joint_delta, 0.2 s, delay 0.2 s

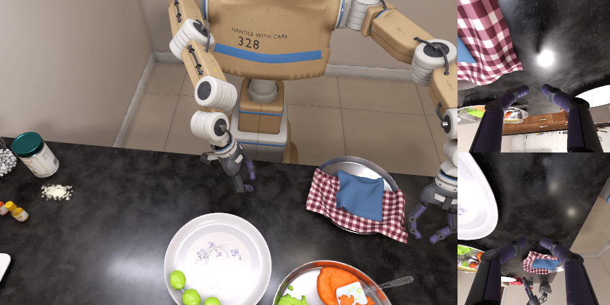R joints 105 -11 -128 27 -49 57 -21, 553 -16 90, 4 44 -90, -99 11 1, 21, tips 0 -19 146, 0 18 147. L joints 98 33 -107 34 -55 16 -4, 645 441 58, 51 -8 -86, 21 98 4, 20, tips 0 21 146, 0 -15 145. Torso joints 486. Camera 1024 -19 867, -58 -7 -81, -11 99 0

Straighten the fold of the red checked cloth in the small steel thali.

R500500500500500500500499i500501500 L504442453426476558503498t500498501i500497501
